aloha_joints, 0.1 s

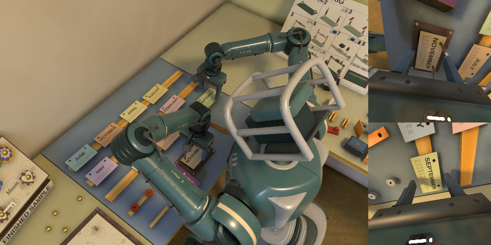R joints 114 60 -113 112 -80 85 -41, 422 -279 42, 1 -1 -100, 100 0 1, 67. L joints 126 8 -113 117 -63 61 5, 300 -15 42, 0 0 -100, 100 0 0, 68. Torso joints 249. Base. Camera -52 549 1055, 36 -50 -79, -79 -61 3
[2.200, 0.135, -1.970, 2.050, -1.092, 1.066, 0.093, 0.62, 1.998, 1.047, -1.967, 1.951, -1.397, 1.482, -0.720, 0.61, 0.249, 0.000, 0.000, 0.000]

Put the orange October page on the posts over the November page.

[2.229, 0.210, -1.916, 1.980, -1.016, 1.188, -0.023, 0.62, 1.998, 1.046, -1.967, 1.950, -1.397, 1.483, -0.720, 0.61, 0.249, 0.000, 0.000, 0.000]
